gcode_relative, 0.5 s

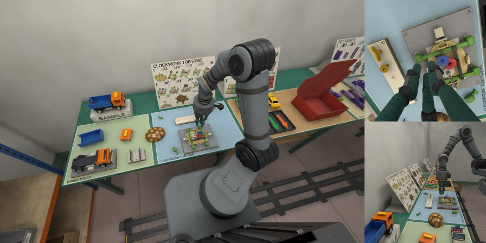R 445 -59 85, 0 0 -100, -92 -40 0, 17. Base. Head -13 54. Camera 10 152 768, 57 -14 -81, -23 -97 0

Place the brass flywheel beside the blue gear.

G91 G1 X88.2 Y-14.3 Z0.8 A0.3 B0.3 C-9.2 S16.9
